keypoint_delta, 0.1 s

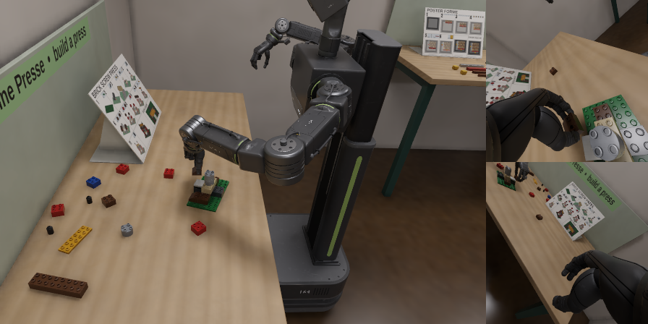R 123 535 1610, 0 100 0, -92 0 -38, 34, tips 13 16 105, 20 62 105, 6 63 105, -8 34 55, -18 32 50. L -97 664 932, 1 100 -9, 14 -9 -99, 26, tips 12 -20 104, 21 -58 105, 5 -59 105, -9 -35 47, -18 -35 43. Base. Camera 737, 4 56 83, 100 -8 0

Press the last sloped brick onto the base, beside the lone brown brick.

R500500500504500502495500498t500500500i500500500r500500500l500500500 L519526508485501516507498487t504467486i497518494m499516493r500500500l501501501 B500500500
